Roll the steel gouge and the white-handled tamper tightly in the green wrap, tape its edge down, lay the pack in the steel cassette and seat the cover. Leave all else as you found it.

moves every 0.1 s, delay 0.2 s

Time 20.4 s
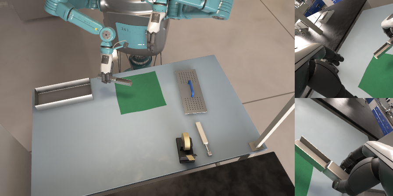C555 R449745444500600500479500402018t515530625i521563625m504564625e389674497 L503700464500600500520500598096t515512623i521394624m504394625e578672486

B513479508
B510483506
B507488504
B504494502
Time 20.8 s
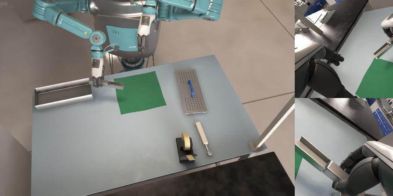C555 R441745439500600500482500402018t515530625i521563625m504564625e380674491 L494700460500600500517500599096t515512623i521394624m504394625e569672484

hold
hold
hold
hold
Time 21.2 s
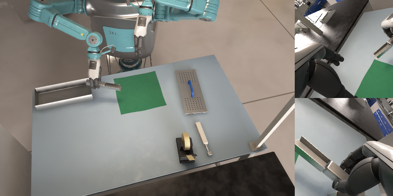C555 R439745437500600500482500402018t515530625i521563625m504564625e379674490 L493700459500600500517500599096t515512623i521394624m504394625e568672484

hold
hold
L506500494500496501500t500498501i500502501m500502500
L513500486499490503500t500493501i500507501m500508500
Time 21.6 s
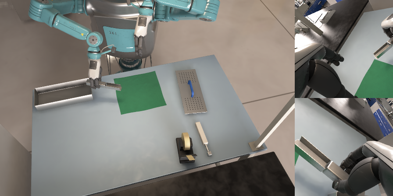C555 R439745437500600500482500402018t515530625i521563625m504564625e379674490 L493700459500600500517500599096t515512623i521394624m504394625e568672484

L525500474499482505500t500489501i500511501m500512500
L535500464498475507500t500488501i500513500m500512500
L541500458497470508500t500488500i500511500m500512500
L543500456496468507500t500488500i500511500m500512500
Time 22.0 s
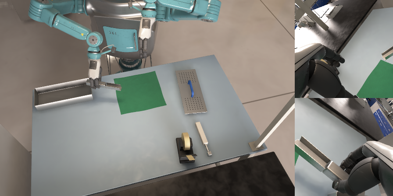C555 R439745437500600500482500402018t515530625i521563625m504564625e379674490 L500700451495600499498501600085t515504624i521404626m504403625e572676486

L544500456496467507500t500489500i500511500m500512500e508508504
L544500456495467507500t500496500i500503500m500501500e505506502
L543500456494467507500t500485499i500510499m500504499e502505499
L543501455493467506500t500497500i500503500m500503500e498504495
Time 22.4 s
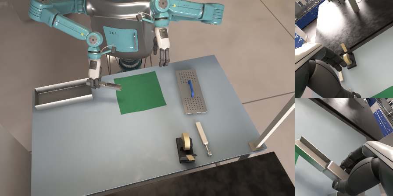C555 R439745437500600500482500402018t515530625i521563625m504564625e379674490 L517700433486598490454503589058t515490625i521418625m504417625e576680487

L542500455493467505500t500499500i500502500m500501500e494502492
L542500456492467505500t500503500m500503500e491502489
L542500456492467504500i500499500m500502500e487500487
L542501455492468504500e482499483
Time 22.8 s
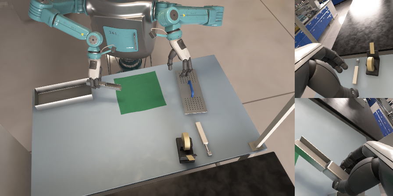C555 R439745437500600500482500402018t515530625i521563625m504564624e379674490 L535700414486596475418503558050t515485624i521421625m504418625e574682484

L540502455491468503500e477500479
L540506456490468502500e473502476
L538515458491469501500e469504476
L534527461492472501500
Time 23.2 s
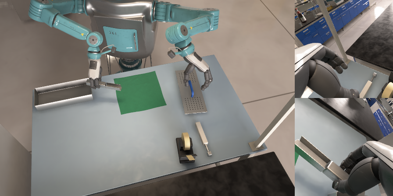C555 R439745437500600500482500402018t515530625i521563625m504564624e379674490 L553701395496592460401502515050t515486624i521421625m504421625e565682476

L524541471493480500500
L514554482495487499500
L506563492
L502567497e509529497
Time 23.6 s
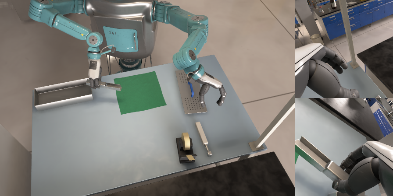C555 R439745437500600500482500402018t515530625i521563625m504564624e379674490 L567714381510588453402500480050t515486624i521421625m504421625e556689468

L500569499499500500500e508527498
L500568500e505527499
L499567501e501528497
L500562501e498527497
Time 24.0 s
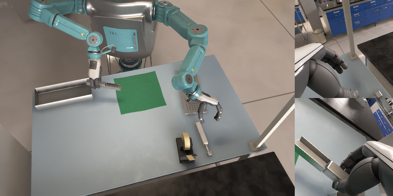C555 R439745437500600500482500402018t515530625i521563625m504564624e379674490 L568742380512587451403500477050t515486624i521421625m504421625e559701466

L500547500
L500530500
L499514500
hold
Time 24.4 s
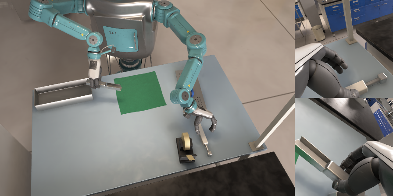C555 R439745437500600500482500402018t515530625i521563625m504564624e379674490 L568765380512587451403500477050t515486624i521421625m504421625e558710465

hold
hold
Rt501521493i500484494m500494498 L500504500t500495500i500505500m500505500
L501510500
L501516500i500505500m500505500
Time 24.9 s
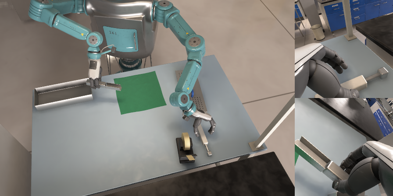C555 R439745437500600500482500402018t515530625i521563625m504564624e379674490 L568767380512587451403500477050t515486624i521421625m504421625e558711465

L500518500t500496500i500505500m500505500
L500515500t500496500i500505500m500505500
L500509500500500501500i500505500m500505500
Lt500496500i500505500m500505500
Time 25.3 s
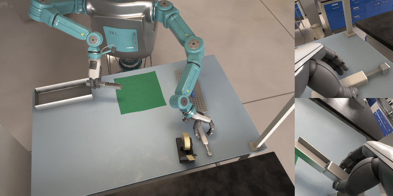C555 R439745437500600500482500402018t514530624i522563625m504564625e379674490 L568774380512587451403500477038t516480624i521427625m504428625e557715465

Lt499496500i500505500m500505500
Lt499496500i500505500m500505500
Rt503521493 Lt500496500i500505500m500505500
Lt500496500i500505500m500505500
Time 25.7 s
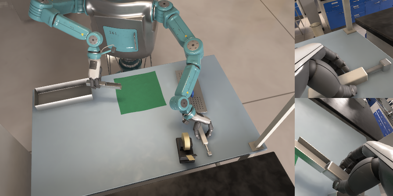C555 R439745437500600500482500402018t514530624i522563625m504564625e379674490 L568775380511587451403499477027t515476624i521433625m504434625e557715465

Lt500495500i500505500m500505500
Lt500499500i500501500m499500500
Lt501491498i500505498m500502499
Lt502483494i499510496m500504497
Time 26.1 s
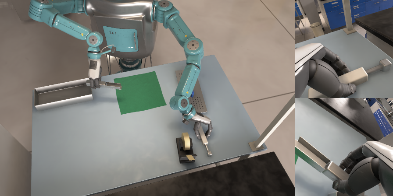C555 R439745437500600500482500402018t515530625i522563625m504564625e379674490 L568775380511587451403499477021t515473625i521437626m504437625e557715465

Lt502477493i499514495m501507497
Lm500507497
L500500500i500514495m500508497
Lt502482495i500512496m500507498
R501499502 L500497500t501485496i500510497m500506498
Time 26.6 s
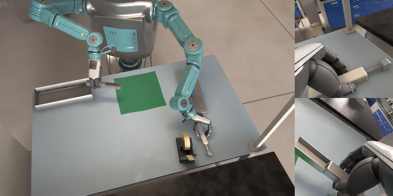C555 R439745437500600500482500402018t515530625i522563625m504564625e379674490 L568776380511587451403499477018t515471624i521438625m504437625e556715465

R503499506501500499500 L500491500
R505499510502499498500t504521493 L500480500
R505499511503499498500 L500467500e506482502
R504500509 L500455500t502484495i499511497e506476503
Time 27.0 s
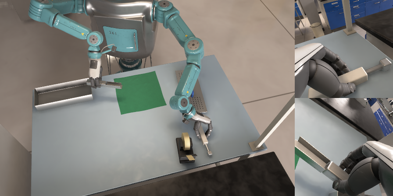C555 R440745440501600501483501401018t515530625i522563625m504564625e378674490 L568772380511587451403499477019t515472624i521438625m504438625e557713465

L501447500t502481494i499512496m501507497e506475504
L498442501500501500500t502479493i499513495e505475504
L495440502500503500500t502478493i499514495m501508497e504473504
R500499500 L484447504500508500500m500508497
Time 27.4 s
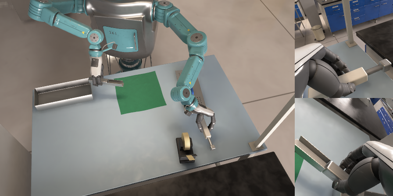C555 R441745442502600503483503401018t516530625i522563625m504564625e378674490 L568751380511587451403499477019t515472624i521438625m504438625e560703467

L469460507500516500500
L454476510500524500500
L445487512500529500500e514492511
L439495513501532500500e510495508
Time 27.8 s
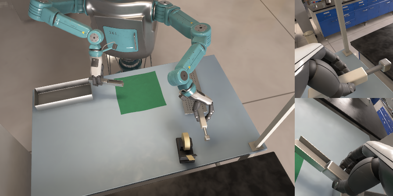C555 R441745442502600503483503401018t516530625i522563625m504564625e378674490 L555734383500587450400499498018t515472624i520438625m504438625e564696470

L437498513501533500500e507497506
L437499513500533500500e505499504
L437500513500533501500e501499501
L437501512500533501500e497499498
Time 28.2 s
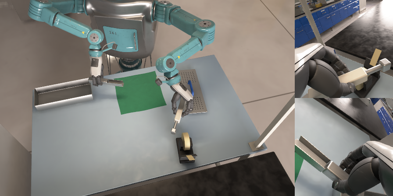C555 R441745442502600503483503401018t516530625i522563625m504564625e378674490 L529732388479587455410500543018t515472624i520438625m504438625e567694473

L436500512500533501500
L436500512500533500500
L436500512501533500500
L435501511501533501500e483501489
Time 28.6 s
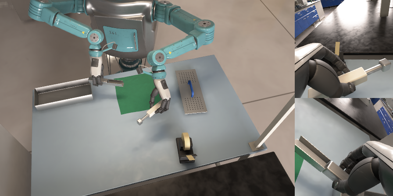C555 R441745442502600503483503401018t516530625i522563625m504564625e378674490 L502732393461587470439500579018t515472624i520438625m504438625e565694471

L435500511500533501500e479498488
L435502511500533501500
L436505511500533501500
L442514510500529501500
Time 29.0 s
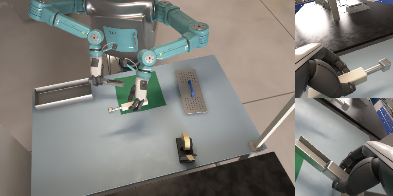C555 R441745442502600503483503401018t516530625i522563625m504564625e378674490 L475733399452587491482500598018t515472624i520438625m504438625e556694466

L454527507500523501500
L470542504500515501500e483522491
L486553501500507501500e490524494
L496551500e496523497
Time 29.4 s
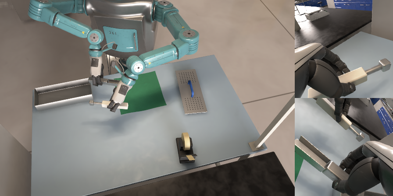C555 R441745442502600503483503401018t516530625i522563625m504564625e378674490 L456743403452587508516500599018t515472624i520438625m504438625e546701461

L500539500
L500522500
L500509500
hold
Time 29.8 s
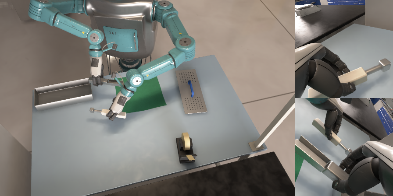C555 R441745442502600503483503401018t516530625i522563625m504564625e378674490 L455760403451587509517500598018t515472624i520438625m504438625e545709460

hold
B500500501
B499499509
B498496523
B496493539
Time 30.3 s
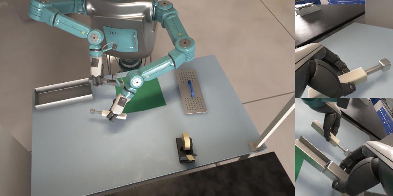C555 R442745442502600503484503401018t516530625i522563625m504564625e379674489 L456760403451587508516500599018t515472624i520438625m504438625e546709461

B495490553
B494488563
B494487568
B494487568
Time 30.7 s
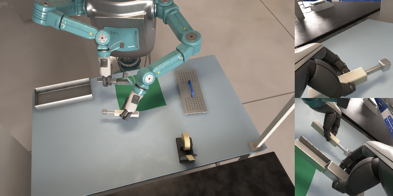C555 R457745442502600503499503400018t516530625i522563625m504564625e388674480 L477760405450587501501500600018t515472624i520438625m504438625e557709476

B495488564
B495490556
B496492544
B498495529
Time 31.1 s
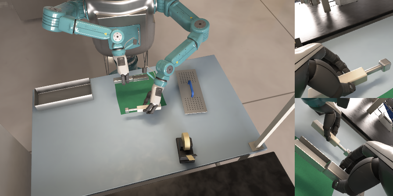C555 R477745445501600504518503402018t516530625i522563625m504564625e401674469 L503760413451587491482500598018t515472624i520438625m504438625e568709498

B499498513
hold
hold
hold
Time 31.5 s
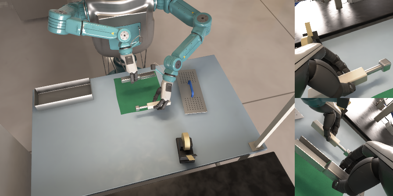C555 R482745447501600504524503403018t516530625i522563625m504564625e405674466 L510760416451587489477500597018t515472624i520438625m504438625e570709505

hold
R500507500 L500501500
R500516500
R500530500 L500502500
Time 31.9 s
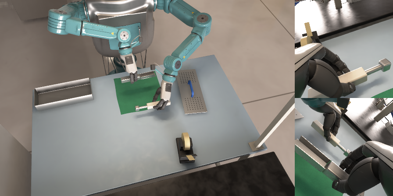C555 R482746447501600503523503403018t516530625i522563625m504564625e405674466 L510760416452587489477500597018t515472624i520438625m504438625e570709504

R500538500 L500502500
R500534500e509518493 L500502500
R500523500e505510496
R500511500
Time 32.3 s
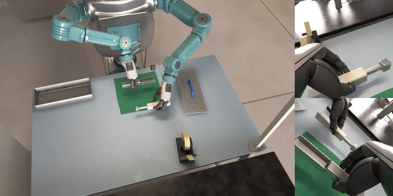C555 R482759447501600504524503403018t516530625i522563625m504564625e408682463 L510761416452587489477500597018t515472624i520438625m504438625e570710504

hold
hold
hold
R500505500 Lt501479493i500514495
R500512500
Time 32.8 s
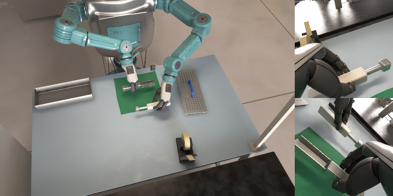C555 R482762447501600504524503403018t516530625i522563625m504564625e409683463 L510761416452587489477500597018t515472624i520438625m504438625e570710504

R500521501
R500525501501501500500
R499524500
R499519500
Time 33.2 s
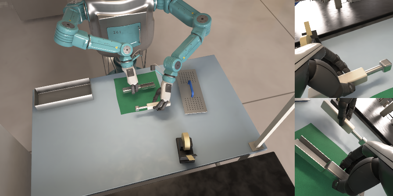C555 R482770447501600504523504403018t516530625i522563625m504564625e411688461 L510761416452587489477500597018t514472624i521439625m504438625e570710504

R500512500e498516496
R500506500e497513497
R500503500
hold
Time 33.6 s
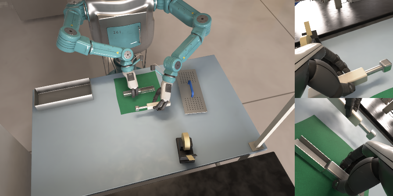C555 R482776447501600504523504403018t516530625i522563625m504564625e411694460 L510761416452587489477500597018t514472624i521439625m504438625e570709504

R500500500
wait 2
Rt501511497i499492498m500497499
Rt499500500i500499500m500499500
Rt500499500i500501500m500501500
Rt500499500i500502500m500502500
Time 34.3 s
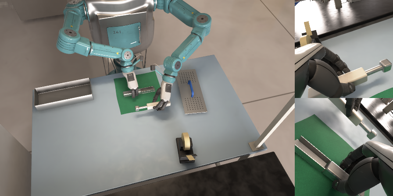C555 R482776447501600504523504403019t516529625i521563625m504564625e410694460 L510761416452587489477500597018t514472624i521439625m504438625e570709504

Rt500499500i500503500m500503500
Rt500498500i500503500m500503500
Rt500492499i500508500m500508500
Rt500493499
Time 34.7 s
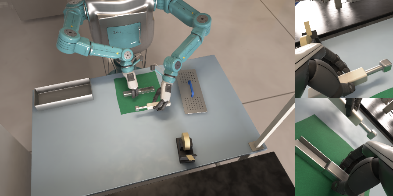C555 R482776447501600504523504403025t515526625i522566625m504566625e410694460 L510761416452587489477500597018t514472624i521439625m504438625e570709504

hold
Rt500499500
hold
hold
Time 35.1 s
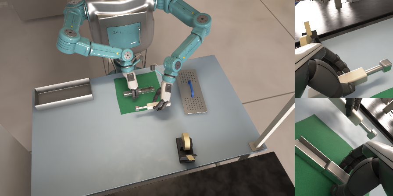C555 R482776447501600504523504403038t515520624i522573625m504573625e410694460 L510761416452587489477500597018t514472624i521439625m504438625e570709504

R500498500 Lt503479493
R500493500
R499484501
R499475502500498500500
R496473504499492500500 L499499501
R492479509499484500500 L498499503
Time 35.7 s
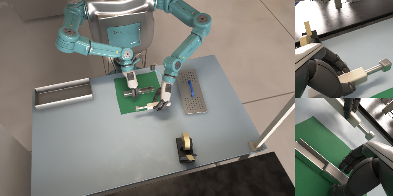C555 R482772447501600504523504403038t515520624i522573625m504573625e409691460 L510761416452587489477500597018t515472624i521438625m504438625e570709504

R487487513499477500500e469488504 L493499511
R485495516500472500500e465494504 L484500523
R483499518500469500500e462498505 L475500535
R483500519499467500500e464498506 L470500543
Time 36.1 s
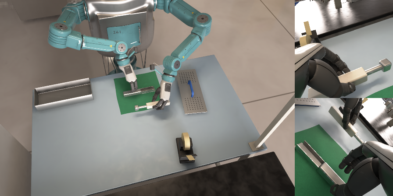C555 R478764451500600503547502412038t515520624i522573625m504573625e397686462 L508761419452587489477500597018t515472624i521438625m504438625e571710506

R483500519499467499500e466495510 L472499541
R483500519500468499500e469495510 L480500530501500501500e501501502
R483500518500468499500e474495511 L488500516
R483501518500467500500e474502509 L495501507
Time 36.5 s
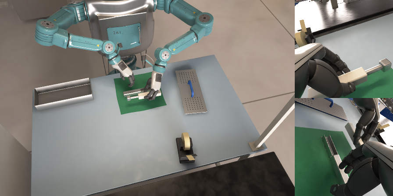C555 R471764459500600501582501443038t515520624i522573625m504573625e383685465 L496761435452587488477500597018t515472624i521438625m504438625e573710507

R483501518500467500500e474507509
R483500518500467499500e477509508 Le500500500
R484504517500469499500
R486509515500473499500
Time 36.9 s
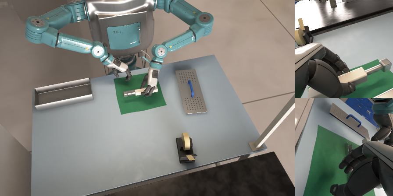C555 R463764467500600501599500486038t515520624i522573625m504573625e372687468 L494761438451586489476499597018t515472624i521438625m504438625e573711507

R489514512500479500500
R493515507500487500500
R497512503500494500500
hold
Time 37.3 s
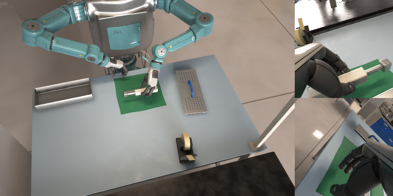C555 R458768472501600500598499521038t515520624i522573625m504573625e368694469 L494761438451586489477499597018t515472624i521438625m504438625e573711507

hold
R500500500
hold
L500501500
L499506500501499499500
L499513500501498499500
